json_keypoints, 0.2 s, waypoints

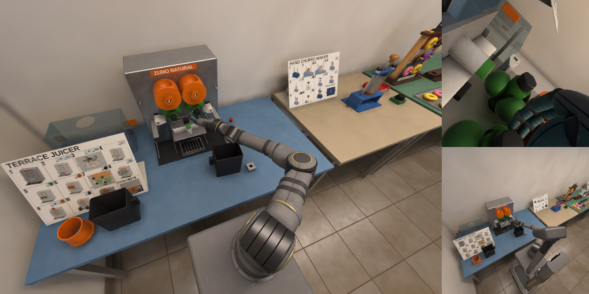R 677 -2 238, 100 0 0, 0 99 17, 39, tips 12 14 105, 18 66 105, 4 66 106. Base. Camera 12 131 786, 60 -23 -77, -36 -93 0
{"arm": {"points": [557.2, -1.3, 238.0, 677.1, -31.1, 232.9, 677.4, 27.5, 243.0], "thumb": [11.6, 13.6, 104.5], "index": [18.0, 65.7, 105.2], "middle": [3.5, 65.7, 105.6]}, "base": [0.0, 0.0, 0.000]}

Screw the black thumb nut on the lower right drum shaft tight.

{"arm": {"points": [557.2, -1.3, 238.0, 677.0, -30.9, 240.8, 677.3, 27.2, 234.5], "thumb": [12.2, 13.7, 104.5], "index": [18.2, 65.3, 105.1], "middle": [3.6, 65.4, 105.6]}}
